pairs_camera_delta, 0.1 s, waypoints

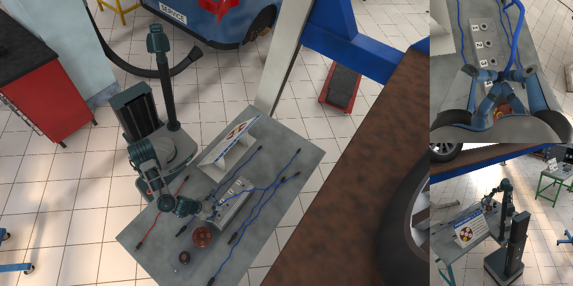R 8 330 1184, 55 26 79, -3 96 -29, 12, tips 0 -22 154, 21 0 155, 0 9 148, -9 0 149. Base. Camera 1363, 4 -51 -86

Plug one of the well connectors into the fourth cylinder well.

position x=+1 y=+29 z=+33 rotation rx=+2.5 ry=+4.2 rz=-0.8 grip=-12 thumb thumb_x=+0 thumb_y=+22 thumb_z=-12 index index_x=-34 index_y=-1 index_z=-23 middle middle_x=+0 middle_y=-18 middle_z=-13 ring ring_x=+18 ring_y=+0 ring_z=-14 | base forward=+0 left=+0 turn_left=+0.0
